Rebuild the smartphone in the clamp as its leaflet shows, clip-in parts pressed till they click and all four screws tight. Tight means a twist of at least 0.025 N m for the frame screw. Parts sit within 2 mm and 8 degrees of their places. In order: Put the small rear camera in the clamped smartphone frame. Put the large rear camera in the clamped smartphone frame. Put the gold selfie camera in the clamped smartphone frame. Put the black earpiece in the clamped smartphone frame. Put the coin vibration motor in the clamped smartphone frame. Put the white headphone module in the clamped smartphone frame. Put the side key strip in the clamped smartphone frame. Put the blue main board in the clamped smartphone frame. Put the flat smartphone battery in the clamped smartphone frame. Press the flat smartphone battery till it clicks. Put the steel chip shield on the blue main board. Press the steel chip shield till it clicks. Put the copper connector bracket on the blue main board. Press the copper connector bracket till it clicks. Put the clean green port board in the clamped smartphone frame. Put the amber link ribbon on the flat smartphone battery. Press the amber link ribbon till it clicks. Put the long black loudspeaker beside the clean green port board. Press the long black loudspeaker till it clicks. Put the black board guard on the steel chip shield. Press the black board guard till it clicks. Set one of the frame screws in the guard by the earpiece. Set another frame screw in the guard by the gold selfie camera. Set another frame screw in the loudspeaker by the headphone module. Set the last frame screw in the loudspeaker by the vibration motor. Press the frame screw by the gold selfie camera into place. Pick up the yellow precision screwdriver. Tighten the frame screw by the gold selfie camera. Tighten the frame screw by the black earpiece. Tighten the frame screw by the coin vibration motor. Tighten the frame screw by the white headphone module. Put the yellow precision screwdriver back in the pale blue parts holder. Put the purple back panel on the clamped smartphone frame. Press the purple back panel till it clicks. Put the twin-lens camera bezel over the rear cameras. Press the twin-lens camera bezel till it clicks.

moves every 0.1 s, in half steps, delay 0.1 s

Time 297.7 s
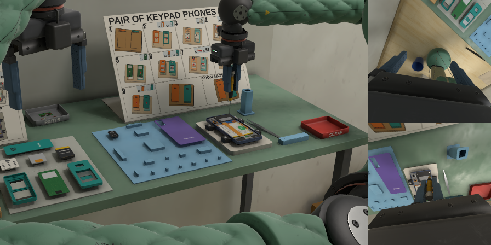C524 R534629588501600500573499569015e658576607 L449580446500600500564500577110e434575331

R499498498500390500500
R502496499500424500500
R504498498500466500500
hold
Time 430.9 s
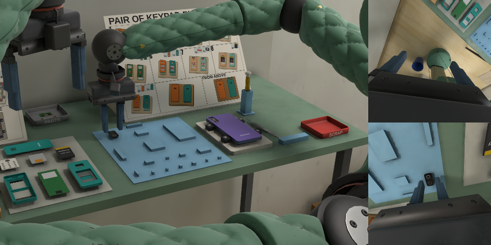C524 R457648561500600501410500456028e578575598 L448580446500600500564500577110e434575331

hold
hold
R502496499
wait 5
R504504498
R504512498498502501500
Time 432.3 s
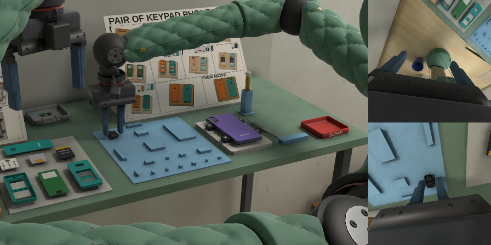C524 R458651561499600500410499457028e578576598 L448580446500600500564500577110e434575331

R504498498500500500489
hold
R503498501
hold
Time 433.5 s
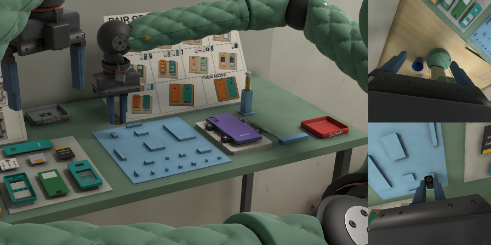C524 R464640563499600500410499457019e586572600 L448580446500600500564500577110e434575331

R604484528500498500500e587494527
R604492526
R602498527
R604500528
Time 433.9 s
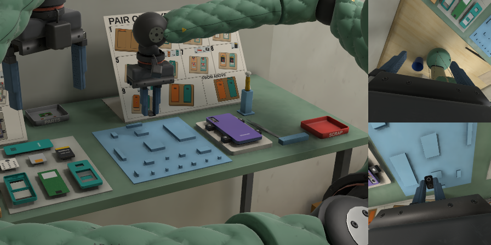C524 R486638569499600500410499456019e607571606 L448580446500600500564500577110e434575331

R607500529499498498500
R604498528e594514515
R602500527e592514509
R599504526e591522507
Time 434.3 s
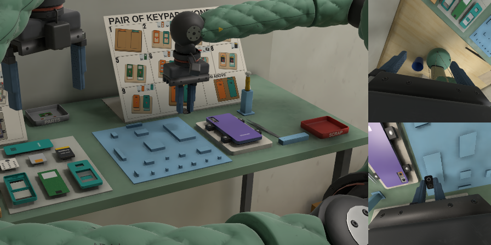C524 R509639575499600500411499455019e631574609 L448580446500600500564500577110e434575331

R580510521500498500500e570524504
R558514516
R535518509
R519518503
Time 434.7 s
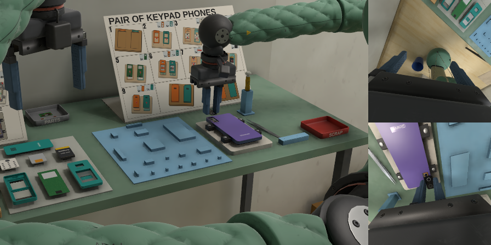C524 R522642578499600500411499454019e645579610 L449580446500600500564500577110e434575331

R506514499
R502508499
R502502499
hold
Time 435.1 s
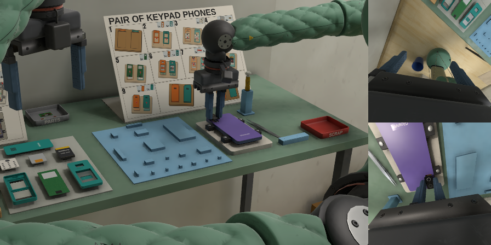C524 R523645578499600500411499454019e646580610 L448580446500600500564500577110e434575331

hold
hold
hold
R501498497
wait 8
R502500499
R502502499
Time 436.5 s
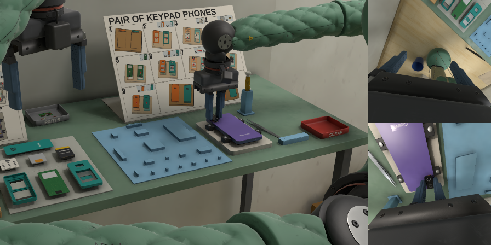C524 R523645578499600500411499454019e645580610 L448580446500600500564500577110e434575331

R502502499
R502502499500500500504
hold
hold
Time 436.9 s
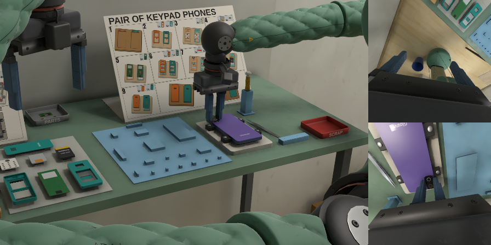C524 R523646578499600500411500454021e645580610 L448580446500600500564500577110e434575331

hold
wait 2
R502494499
R502492499500500500477
R502492499
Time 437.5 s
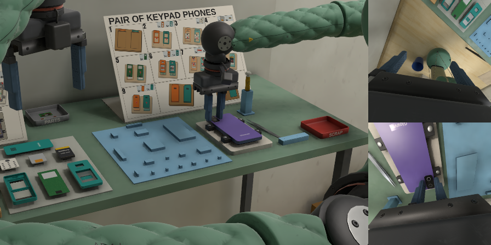C524 R523645578499600500411500454023e645580610 L448580446500600500564500577110e434575331

hold
hold
R502500499
R502506499
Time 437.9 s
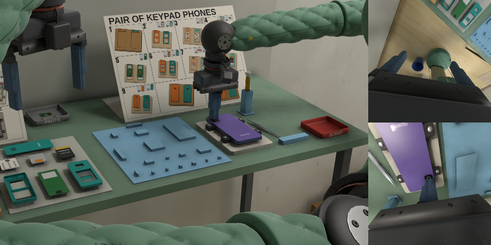C524 R523645578499600500411500454000e645580610 L448580446500600500564500577110e434575331

R502512499
R502512499
R502516499
hold
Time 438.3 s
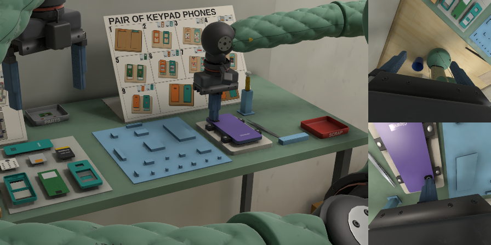C524 R523646578499600500411499454000e645580610 L449580446500600500564500577110e434575331

hold
R502498499
R502478499500500500540
R505442496500500500540e498476495
R508414490500500500540e499464492
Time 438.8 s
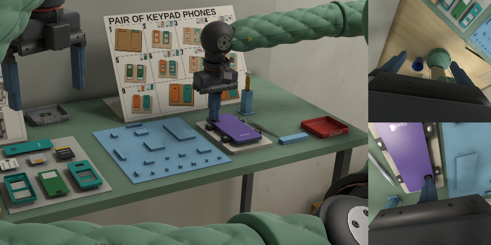C524 R523640578500600500411500454002e646578609 L448580446500600500564500577110e434575331

R515406474501500502540e500466491
R521412460501500502537e503470492
R525426454e501474493
R524440456e497476493
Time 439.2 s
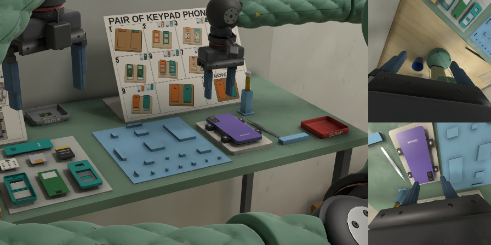C524 R527622570499600501411499454060e648571607 L449580446500600500564500577110e434575331

R519458465
R515472476
R510484487
hold
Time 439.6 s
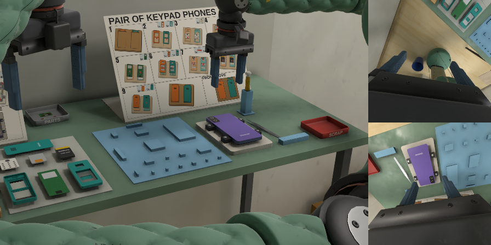C524 R530615565499600501411499454060e649568606 L448580446500600500564500577110e434575331

R502498499
hold
hold
hold
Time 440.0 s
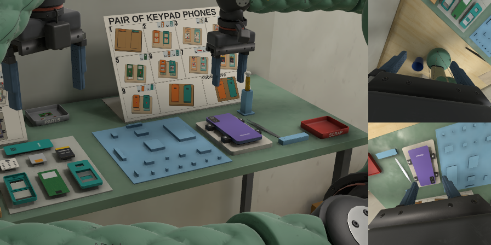C524 R530615565499600500411499454060e649568606 L448580446500600500564500577110e434575331

hold
hold
hold
hold
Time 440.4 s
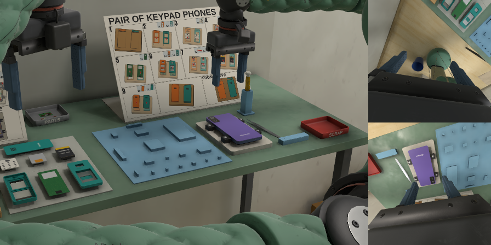C524 R530615565499600500411499454060e649568606 L448580446500600500564500577110e434575331

done
